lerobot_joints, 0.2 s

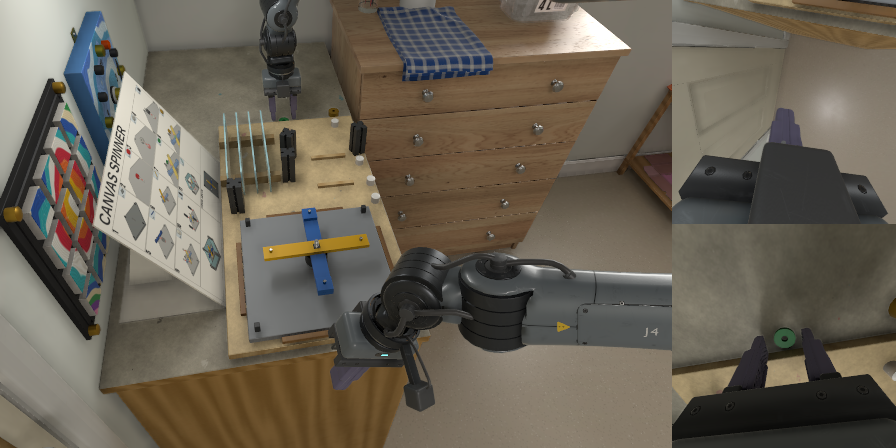R joints 37 56 -107 54 -23 6 8, 279 -563 827, 0 -1 -100, -100 1 0, 43. L joints -31 32 -19 115 -4 -57 -50, 291 250 965, 37 0 -93, -93 0 -37, 0. Torso joints 786. Base. Camera 373 506 1572, -16 -65 -74, -98 19 4
{"right_j1.pos": 36.6, "right_j2.pos": 55.5, "right_j3.pos": -106.6, "right_j4.pos": 53.7, "right_j5.pos": -22.6, "right_j6.pos": 6.0, "right_j7.pos": 8.0, "right_grip.pos": 46, "left_j1.pos": -30.7, "left_j2.pos": 31.7, "left_j3.pos": -19.0, "left_j4.pos": 115.5, "left_j5.pos": -4.4, "left_j6.pos": -56.6, "left_j7.pos": -50.0, "left_grip.pos": 0, "t1.pos": 786.0, "forward.pos": 0.0, "left.pos": 0.0, "turn_left.pos": 0.0}

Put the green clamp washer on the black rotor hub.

{"right_j1.pos": 36.3, "right_j2.pos": 55.0, "right_j3.pos": -106.6, "right_j4.pos": 53.0, "right_j5.pos": -22.5, "right_j6.pos": 6.2, "right_j7.pos": 8.1, "right_grip.pos": 43, "left_j1.pos": -30.7, "left_j2.pos": 31.7, "left_j3.pos": -19.0, "left_j4.pos": 115.5, "left_j5.pos": -4.3, "left_j6.pos": -56.6, "left_j7.pos": -50.0, "left_grip.pos": 0, "t1.pos": 786.1, "forward.pos": -0.1, "left.pos": 0.1, "turn_left.pos": 0.0}
